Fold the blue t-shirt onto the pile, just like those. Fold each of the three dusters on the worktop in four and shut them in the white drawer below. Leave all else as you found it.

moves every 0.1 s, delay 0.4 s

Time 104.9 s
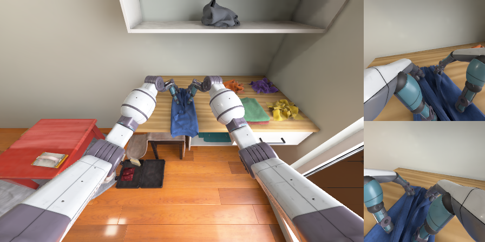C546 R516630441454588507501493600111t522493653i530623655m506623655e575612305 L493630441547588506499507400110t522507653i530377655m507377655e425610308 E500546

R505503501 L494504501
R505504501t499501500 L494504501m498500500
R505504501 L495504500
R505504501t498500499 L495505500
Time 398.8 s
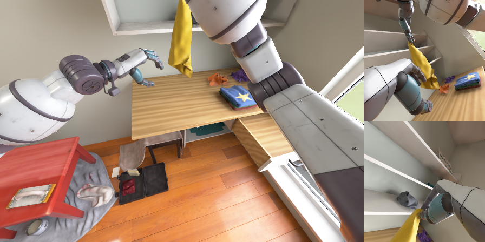C546 R508491406514575565535435568000t522549653i526565655m506559654e570549331 L472560377545571554454570446060t522482653i529402655m506402655e349579270 E500546

hold
hold
L502500500504501500500
L504500501507503500500
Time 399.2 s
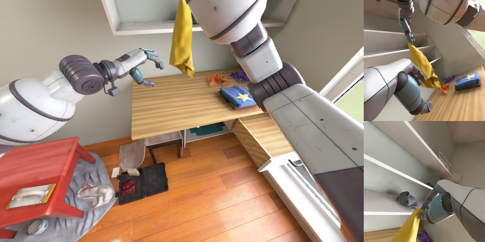C546 R508491406514575565535435568000t522549653i526565655m506559654e570549331 L472560377545571554454570446060t522482653i529402655m506402655e349579270 E500546

L505501501510504499500
L505500501511504499500
L506501501512504499500
L506500501513504498500
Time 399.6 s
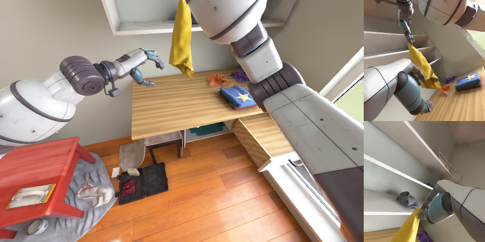C546 R508491406514575565535435568000t522549653i526565655m506559654e569549331 L473560377546569556453572449060t522482653i529402655m506402655e349580270 E500546

L506501501513504497500
L507501502514503497500
L508501502515502496500
L508502502516502495500
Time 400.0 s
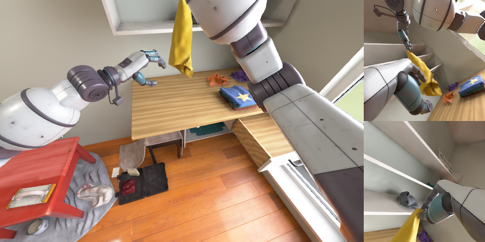C546 R508491406514575565535435568000t522549653i526565655m506559654e570549331 L475559378550559563452580464060t522482653i529402655m506402655e349583269 E500546

L508502502516501495500
L508502502516500494500
L509502502516499492500
L509503502516498491500
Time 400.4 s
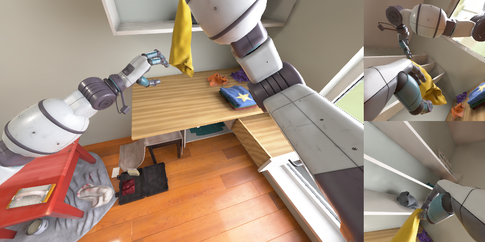C546 R508491406514575565535435568000t522549653i526565655m506559654e570549331 L479558378556542571455588483060t522482653i529402655m506402655e352591267 E500546

L510503502516497490500
L510503503516495489500
L510504503516494489500
L511504503515493488500
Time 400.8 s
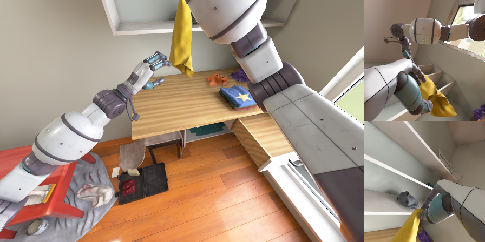C546 R508491406514575565535435568000t522549653i526565655m506559654e570549331 L482558379559520578464593504060t522482653i529402655m506402655e362606265 E500546

L511502502514492488500
L512502502513491488500
L512502502513490488500
L512502503512489488500
